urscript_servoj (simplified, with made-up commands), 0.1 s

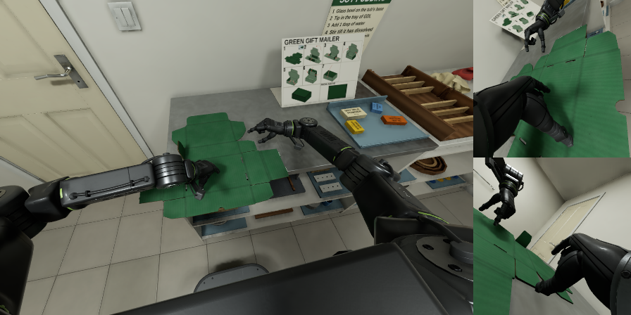R joints 48 38 -52 50 152 -71 -104, 590 -193 46, 19 74 -64, 16 62 77, 41, tips 13 3 105, 13 76 106, 5 37 62, -8 34 56, -18 33 50. L joints 67 38 -90 122 41 -60 46, 429 14 29, 0 0 -100, -70 71 0, 61, tips 13 11 103, 13 -89 104, 5 -37 62, -8 -34 56, -18 -33 50. Torso joints 711. Base. Head -12 52. Camera 128 -16 534, 60 -13 -79, -21 -98 0
right: servoj([0.8337, 0.6660, -0.9089, 0.8647, 2.6486, -1.2433, -1.8178])
right: rq_move(126)
right: set_thumb([0.013, 0.003, 0.105])
right: set_index([0.013, 0.076, 0.106])
right: set_middle([0.005, 0.037, 0.062])
right: set_ring([-0.008, 0.034, 0.056])
right: set_little([-0.018, 0.033, 0.050])
left: servoj([1.1678, 0.6687, -1.5645, 2.1242, 0.7226, -1.0480, 0.8030])
left: rq_move(62)
left: set_thumb([0.013, 0.011, 0.103])
left: set_index([0.013, -0.089, 0.104])
left: set_middle([0.005, -0.037, 0.062])
left: set_ring([-0.008, -0.034, 0.056])
left: set_little([-0.018, -0.033, 0.050])
set_torso([0.711])
set_base([0.000, 0.000, 0.0000])
set_head([-0.2094, 0.9064])

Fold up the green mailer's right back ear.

right: servoj([0.8328, 0.6676, -0.9091, 0.8747, 2.6470, -1.2366, -1.8138])
right: set_middle([0.005, 0.037, 0.063])
right: set_little([-0.018, 0.032, 0.050])
left: set_middle([0.005, -0.037, 0.063])
set_base([0.000, 0.000, 0.0004])
